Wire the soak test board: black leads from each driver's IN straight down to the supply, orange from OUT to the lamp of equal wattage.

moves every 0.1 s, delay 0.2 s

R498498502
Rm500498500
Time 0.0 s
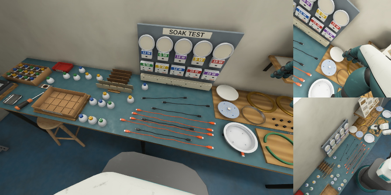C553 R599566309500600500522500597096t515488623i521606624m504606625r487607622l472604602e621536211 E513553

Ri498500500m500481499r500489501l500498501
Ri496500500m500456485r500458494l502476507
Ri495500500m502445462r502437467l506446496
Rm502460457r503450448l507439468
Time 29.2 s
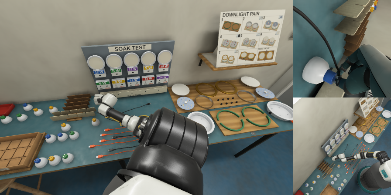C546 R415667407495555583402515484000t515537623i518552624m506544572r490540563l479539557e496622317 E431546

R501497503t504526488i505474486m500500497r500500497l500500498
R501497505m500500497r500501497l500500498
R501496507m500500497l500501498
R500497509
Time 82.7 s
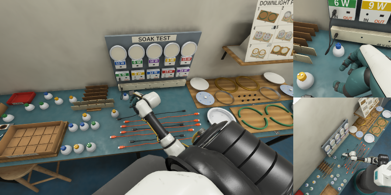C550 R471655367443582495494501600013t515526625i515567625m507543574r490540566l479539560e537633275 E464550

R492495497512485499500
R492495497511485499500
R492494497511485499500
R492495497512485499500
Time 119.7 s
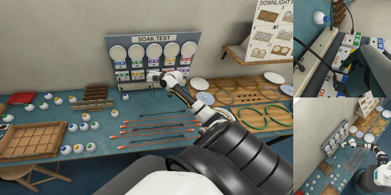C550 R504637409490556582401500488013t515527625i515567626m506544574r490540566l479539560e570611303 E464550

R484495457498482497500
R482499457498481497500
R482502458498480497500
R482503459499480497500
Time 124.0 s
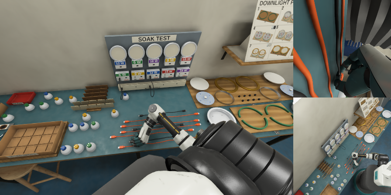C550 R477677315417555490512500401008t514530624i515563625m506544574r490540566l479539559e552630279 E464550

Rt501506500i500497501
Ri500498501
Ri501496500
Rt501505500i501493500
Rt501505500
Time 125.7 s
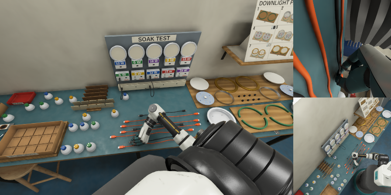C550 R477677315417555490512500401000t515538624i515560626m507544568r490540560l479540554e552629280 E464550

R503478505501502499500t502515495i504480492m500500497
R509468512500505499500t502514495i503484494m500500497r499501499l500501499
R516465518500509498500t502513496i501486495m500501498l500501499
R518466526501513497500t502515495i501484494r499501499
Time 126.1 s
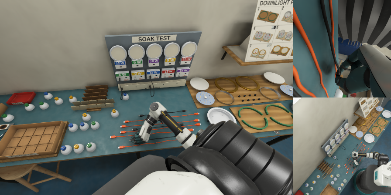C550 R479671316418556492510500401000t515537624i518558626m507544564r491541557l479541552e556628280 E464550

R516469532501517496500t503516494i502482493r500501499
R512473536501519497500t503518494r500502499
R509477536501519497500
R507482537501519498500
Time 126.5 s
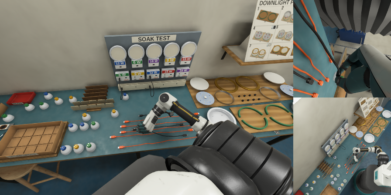C550 R486658329421561509489501401000t515537624i517558626m507545563r490542556l478542551e573617289 E464550

R505485537501519498500t503514495i502484494
R504489538501519498500t503513496i501486495
R503491538501518499500t503515494i501484494
R501493538502519500500t503517494i502482494
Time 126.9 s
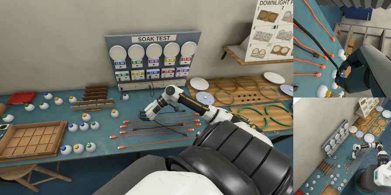C550 R489651345429563531463503407000t515537624i517558626m507545563r490543556l478542551e583605296 E464550

R500495538502519500500t503515494i503484494
R498498537502519501500t502513496i502486495
R497501537502519502500t502515495i502484494
R495504535502519502500t502517494i502483494
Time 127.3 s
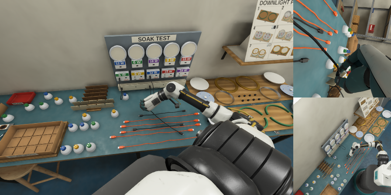C550 R491649363440563550439505421000t516537624i517558626m507545563r490543556l478542551e583603299 E464550

R494505534502519502500t503518493i503482493
R492507533502519502500t502518493
R490509533502519502500
R488511532502519503500
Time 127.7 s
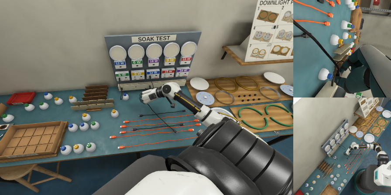C550 R490651379454560566420504440000t516537624i516558626m507545563r490543556l478542551e576610298 E464550

R487513532502519503500
R485516531502519502500
R482517530502519502500
R480518528502517502500
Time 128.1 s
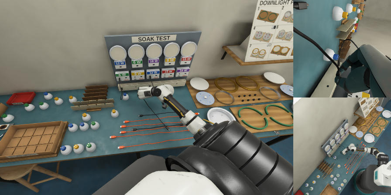C550 R486656393471557577407501465000t516537624i516558626m507545563r490543556l478542551e561620296 E464550

R480517525501513501500
R483514520500509500500
R488510514500505500500
R494504506
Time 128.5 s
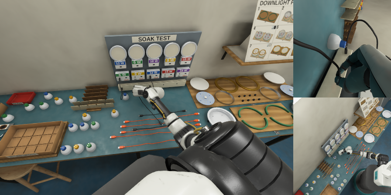C550 R479664405487555582401499486000t516537624i516558626m507545563r490543556l478542551e541626297 E464550

R499500501t502514495i502484494
Rt502509497i501489496
Rt502508498i501491497
R499498498
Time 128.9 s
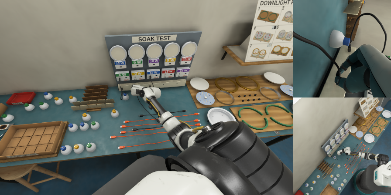C550 R477666408490555583401499488000t516537624i516558626m507545563r490543556l478542551e534625299 E464550

R499498498500501500500t501509497
R499497500500500500500t501510497
R499496504500498500500t501511497i501490497
R499495506499498499500
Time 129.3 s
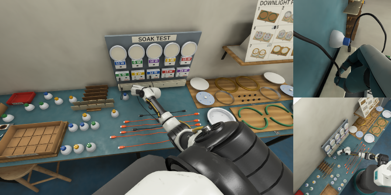C550 R477666408490555583401499489001t516536625i516558626m507545563r490543556l478542551e534625299 E464550

R499496505
R499497505
R500498506
R500498505
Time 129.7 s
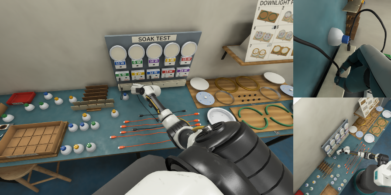C550 R477665411489556582401500487000t516537625i516559626m507545563r490543556l478542551e533624302 E464550

Rt499511496i502487496
Rt499513495i502485495
Rt499515494i503483494
Rt500517494i504481493
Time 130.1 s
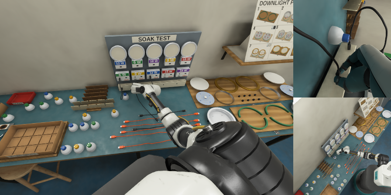C550 R477665412489556582401499487000t517537625i516559626m507545563r490543556l478542551e533623304 E464550

Rt501527488i506471486m500500501r500500501
R500497502t503536481i507463478
R501497503t503536480i506462477
R502497506t504537480m500500499r500500499
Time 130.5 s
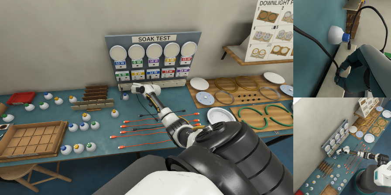C550 R477665412489557582401499487000t517538624i517558626m507545563r490543556l478542551e533623304 E464550

R502497508
R501498509
R501498509
hold
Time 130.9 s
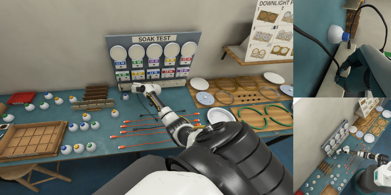C550 R477665414488557581401499487000t517539624i516559626m507545563r490543556l478542551e533622305 E464550

Rt503535481
hold
hold
R501497505
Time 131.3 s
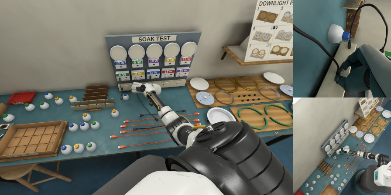C550 R477665414488557581401499486000t517539624i516559626m507545563r490543556l478542551e532622306 E464550

R501496505
R501496508
R501496511t502534481i508461477
R501496511
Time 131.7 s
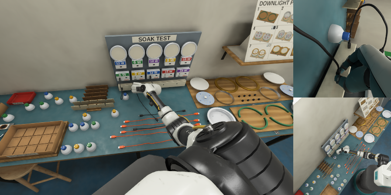C550 R478665414488557581401499486000t517539624i516559626m507545563r490543556l478542551e533622306 E464550

R500498510t503534481
hold
hold
hold
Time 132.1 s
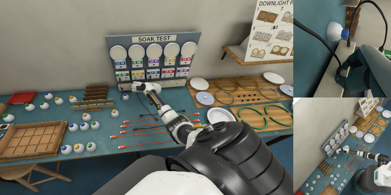C550 R478665416488557581401499486000t517540623i516560626m507545563r490543556l478542551e532621308 E464550

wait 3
R500499504t502526487i506468485
R500499503t500509497i502489497
R500499502t500499500i500501500
R499499500500500500500t500497500i500503500
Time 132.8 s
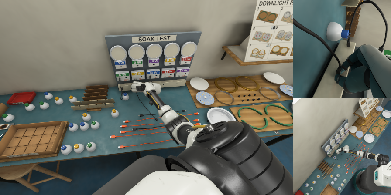C550 R478665415488557582401499486000t518540623i516560626m507545563r490543556l478542551e532621307 E464550

Rt500495500i499504499
R499499498t498491500i499506499m500499505r500498504l500498504
R498499494501501499500t498491501m500499504r500499504l500499503
R497500490501502499500t498494501i499503500m500499507r500498507l501498505
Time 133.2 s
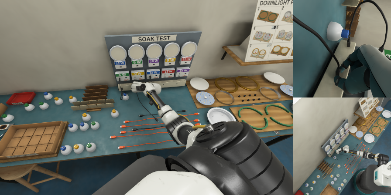C550 R477665415488557581401499486003t518536623i516563626m507545563r490543556l478542551e532621306 E464550

R497499488501502500500i500499500l500500503
R498499489501502500500i500498500m499501504r500499505l500500503
R499499493i500498500m499500502r500500502l500500502
Rm500500502r500500502
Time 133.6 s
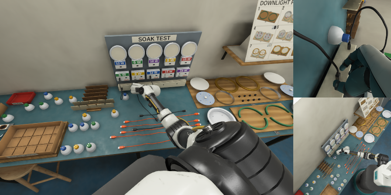C550 R477665411490556582401500489012t516528624i515567626m507544570r490540563l478540556e532623302 E464550

Ri500499500m500500502l501500501
Rm500500502l501500501
Rm500500502
Rl500499501
R500497498
R500498497
hold
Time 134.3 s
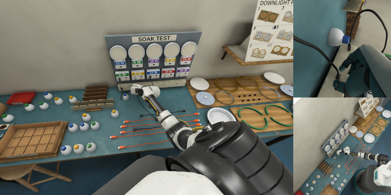C550 R477666410491556583401500489012t516528624i515566626m506544574r490540566l479539559e532624301 E464550

hold
hold
R501499499
R502500499500500501500
hold
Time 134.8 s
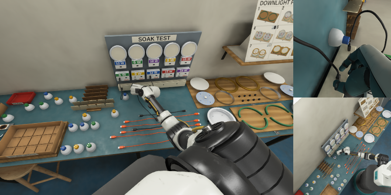C550 R477666410491556583401500489012t516528624i515566626m506544574r490540566l479539559e533624300 E464550

hold
hold
Rt499505500i500494500
hold
Rt500505500i501494500
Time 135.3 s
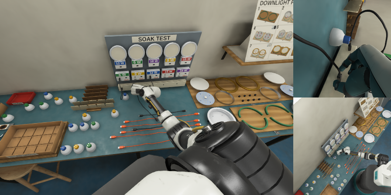C550 R477666410491556583401499489011t515528624i515566626m506544574r490540566l479539559e533624300 E464550

Rt500505500i501494500
Rt500505500i501494500
Rt500501500i500498500
Rt501511496i502488495m500500499r500500499l500500499
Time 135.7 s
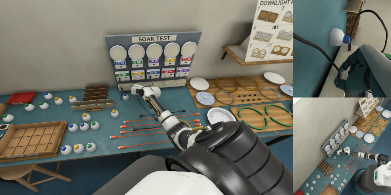C550 R477666410491556583401499489002t515534625i516559626m506544574r490540566l479539559e533624301 E464550

Rt502523490i504477489m500500497r500500497l501500497
Rt504531485i506470484
Ri505472485m500500497r500500497l501501497
Ri505471485m500500497r500500497l501501497
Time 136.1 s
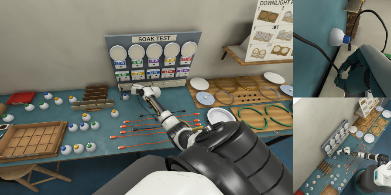C550 R477666410491556583401499489000t515535624i517556625m506544572r490540564l479539557e533624301 E464550

Rt502522491i504478490m500500497r500500497
R499496502t500514495i502485494m500500497r500500497l500500498
R500497505t501514495i503484493m500500497r500500497l500500498
R500497507t501515495i503483493m500500497
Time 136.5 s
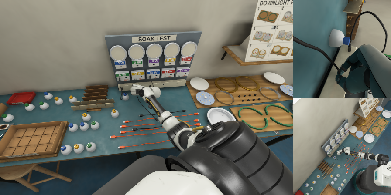C550 R477666409490556582401499489000t516540622i516553624m506544568r490540561l479540554e533625301 E464550

R500497509t501517494i503482492m500500497r500501498l500501499
R500497510t500518493i501480491m500501498
R500498511t500520492i501479490r499502500l500501500
R500497513t500521491i501477489r499502500
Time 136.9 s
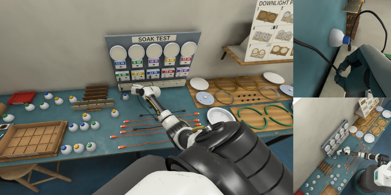C550 R477666411490556582401499489000t518540623i520554625m507544565r490541558l479540552e533624302 E464550

R499496515t501522490i503476488
R500495516
Rt501524489i503474487r500500499
Rt501525488i504473486l500501499
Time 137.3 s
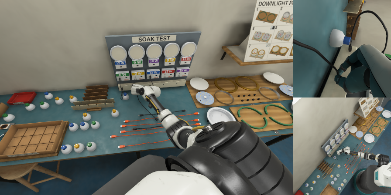C550 R477667412490557581401499489000t517539623i518554625m507545564r490542558l479541552e533624304 E464550

hold
R500495516t501527487i504472485m500500499r500501499
R500495516
hold
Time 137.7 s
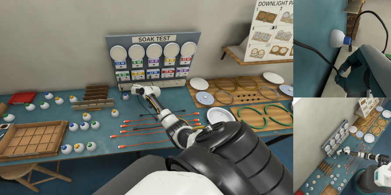C550 R477667412490557581401499489000t517539623i517554625m507545564r490542557l478542552e532623305 E464550

R500495513t501524489i504475487
R500496509502501500500t500511496i501489495m500499505r500498503l500499501
R500497505501500500500t498495500i498505499m500497507r500496505l500499505
R500497502t498489501i498511500m500499506r500499505l501498504
R499498501500500500500t498488501i498512501r500500503l500499503
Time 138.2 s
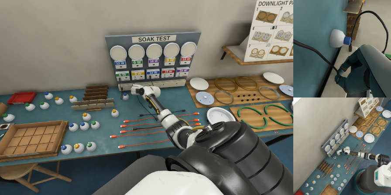C550 R477667411490557581401499489000t517539623i517554625m507544564r490542557l478542552e532624304 E464550

R499498500t498490501i498511501m500500502r500500502l500500502
R499497500501501500500t499497501i499503501m500499503r500500502l500500502
R499495502502501500500t500501500i500499500m500500502r500500502
R499496503m500500502r500500502l500500502
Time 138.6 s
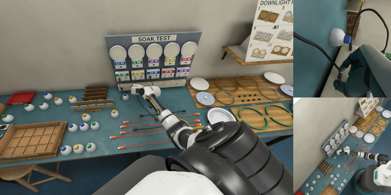C550 R477667410490557581401498488012t515527624i515566625m507543571r490541562l478540556e533624301 E464550

R500497502501500499500r500500502
Rm499501502r500500502l501500501
hold
Rl501499500
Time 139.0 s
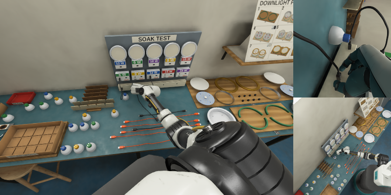C550 R477666412491556582401499489011t515528624i515566625m507543573r490540565l478540559e532623302 E464550

hold
Rl500499501
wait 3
R500498498
R500499497
R500499495500500499500
R500499494
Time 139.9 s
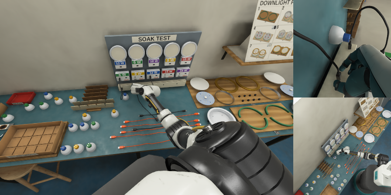C550 R477666412491556582401500489011t515528624i515566625m506543574r490540566l479539560e532623302 E464550

R500500494501500498500
R500500495
hold
hold
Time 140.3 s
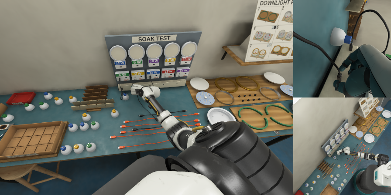C550 R477667410492555583401502489011t515528624i515566625m506543574r490540566l479539560e532624301 E464550

hold
Rt500504500i500496500
hold
Rt500504500i500495500
Rt500504500i500495500
Ri501495500
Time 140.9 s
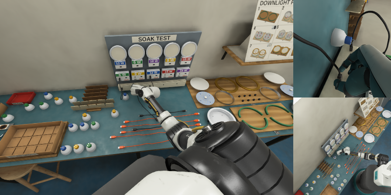C550 R477667410492555583401502489007t515531624i515563625m506543574r490540566l479539560e532625300 E464550

Rt500504500i501495500
Rt500499500i500499500
Rt501511497i502489496m500500498r500500499l500500499
Rt502522491i504478490m501500497r500500497l501500497
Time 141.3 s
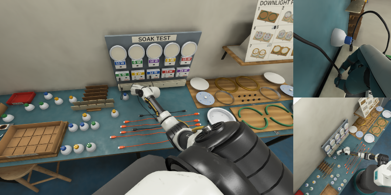C550 R477667410492555583401502489002t515534624i516558626m506544575r490540566l479539560e532625300 E464550

Rt503530486i505472485
R500497499m500500497r500500497l501501497
R500495501t502524489m500500497r500500497l501500497
R500496502t502524489i504475487m500500497r500500497
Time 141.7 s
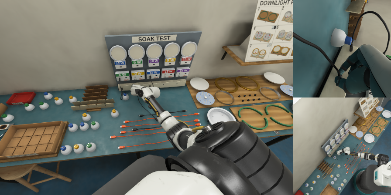C550 R477667409492556583401502489000t516539623i517553624m507544572r490540564l479539557e533625300 E464550

R500497504m500500497r500500497l500500498
R500497506i504474486m500500497r500500497l500500498
R500497508
R500496511t502524488m500500497r500501498l500501498
